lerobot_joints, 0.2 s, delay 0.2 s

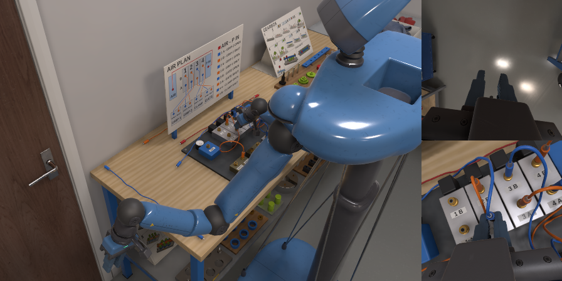R joints -15 -2 120 -16 -89 27, 511 -162 79, 53 -14 -83, -26 -96 -1, 11. L joints 66 33 98 0 -110 -69, 315 740 201, 16 34 -93, -3 -94 -35, 24. Torso joints 696. Base. Camera -318 1061 1279, 47 -58 -66, -77 -64 2
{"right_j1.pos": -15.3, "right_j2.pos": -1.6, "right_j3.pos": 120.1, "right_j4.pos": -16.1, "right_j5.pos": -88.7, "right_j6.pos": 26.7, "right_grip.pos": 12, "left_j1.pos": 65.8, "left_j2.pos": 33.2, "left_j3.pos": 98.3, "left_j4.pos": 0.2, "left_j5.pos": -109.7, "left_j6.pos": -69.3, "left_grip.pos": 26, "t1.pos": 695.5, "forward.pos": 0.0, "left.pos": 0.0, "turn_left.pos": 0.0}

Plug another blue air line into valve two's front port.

{"right_j1.pos": -14.9, "right_j2.pos": -1.9, "right_j3.pos": 117.6, "right_j4.pos": -15.5, "right_j5.pos": -86.6, "right_j6.pos": 27.0, "right_grip.pos": 0, "left_j1.pos": 65.5, "left_j2.pos": 33.3, "left_j3.pos": 98.1, "left_j4.pos": 0.0, "left_j5.pos": -109.7, "left_j6.pos": -69.2, "left_grip.pos": 26, "t1.pos": 694.8, "forward.pos": -0.1, "left.pos": 0.0, "turn_left.pos": 0.0}
